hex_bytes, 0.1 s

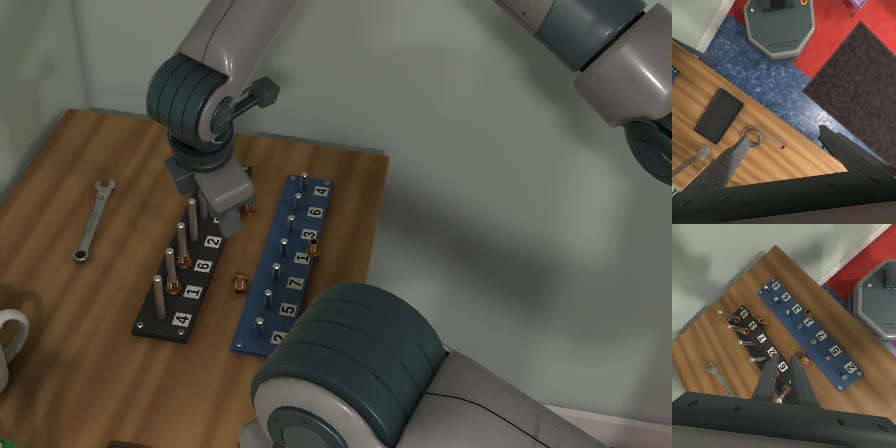R -96 735 808, 7 93 36, 53 28 -80, 21. L 26 574 241, 0 100 0, 58 0 -81, 128. Camera 842, 4 67 74, 100 -6 0

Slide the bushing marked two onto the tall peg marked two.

7F783580A84B865745D5F800800800800800800000
